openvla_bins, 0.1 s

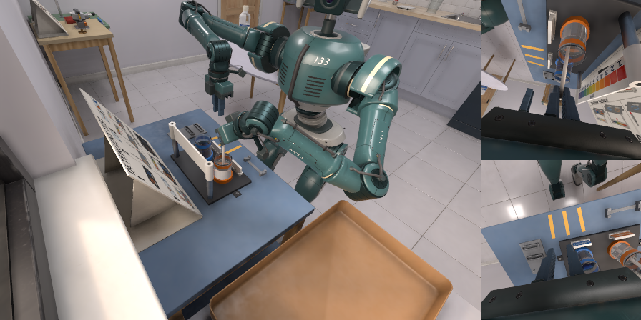R -80 -182 873, -7 74 67, 60 57 -56, 22. L -49 -69 713, -47 12 87, -80 36 -48, 7. Base. Camera 599, 7 -74 -67

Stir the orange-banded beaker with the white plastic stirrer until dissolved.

128 128 128 128 128 128 52 128 128 128 128 128 128 0 128 128 128
